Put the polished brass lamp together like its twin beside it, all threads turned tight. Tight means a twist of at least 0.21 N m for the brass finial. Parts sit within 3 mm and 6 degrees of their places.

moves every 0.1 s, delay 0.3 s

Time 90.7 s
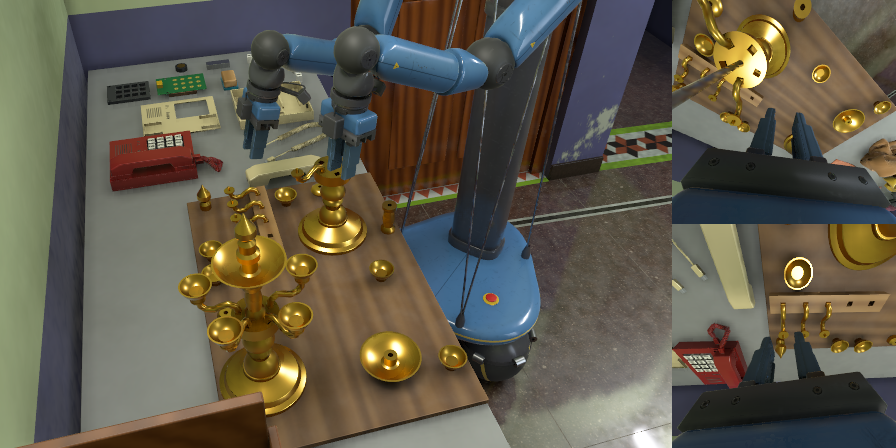C541 R457702538478597489544500410030e519671602 L505679490490599492569501428026e575647535

R499524485503506490500 L536500469482494515500
R499519491501504494500 L540500468482494514500
R500513496500502497500 L543499470483494513500
L545498472483495513500
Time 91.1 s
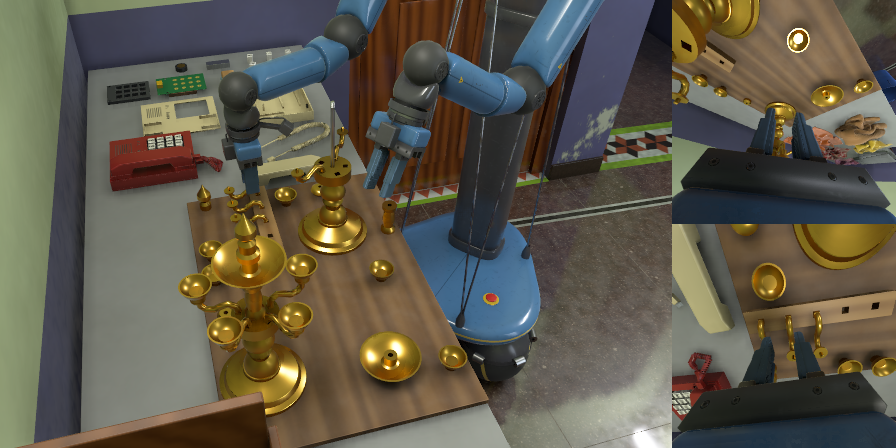C541 R456717527502600501531501405030e507659587 L521679476468588465575501434026e595665540

L544499474484495511500
L542499476486496509500
L535499480489497507500
L525500486493497505500
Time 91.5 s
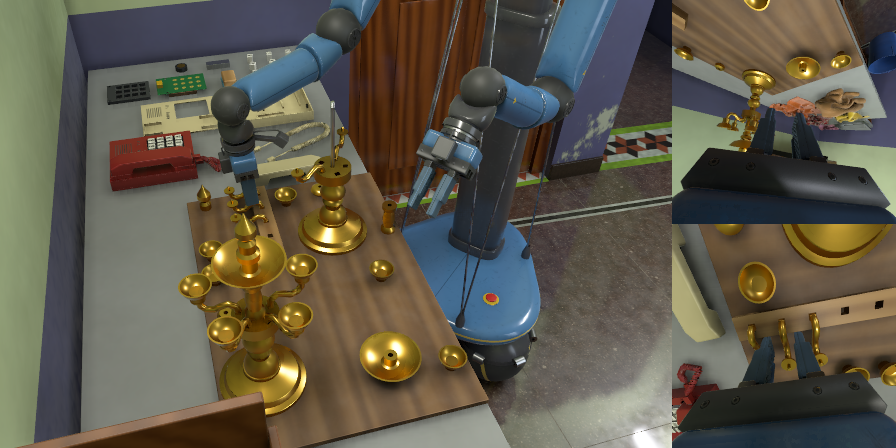C541 R456722525508600502527500404030e503654583 L541679461455565439581500441026e614675549

L514500492496498503500
L505500497
hold
hold
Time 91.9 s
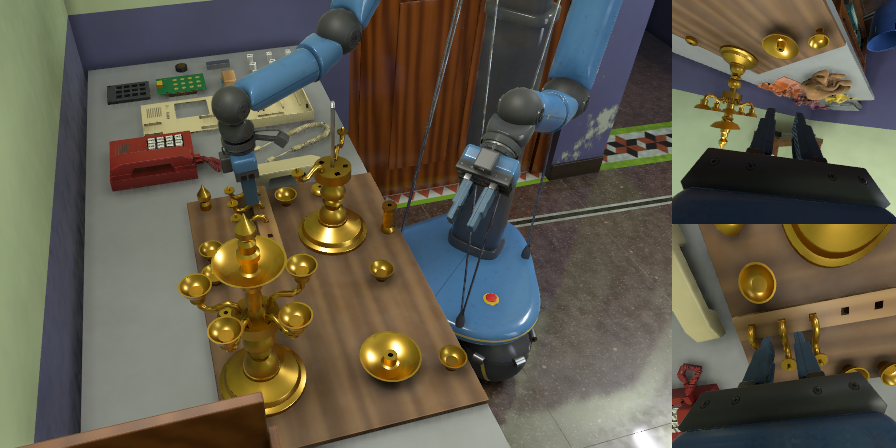C541 R456722525508600502527500404030e503654583 L555679453452551428583500445026e624678557

R500505500
R500510500
R501512500
R501511500500500500470
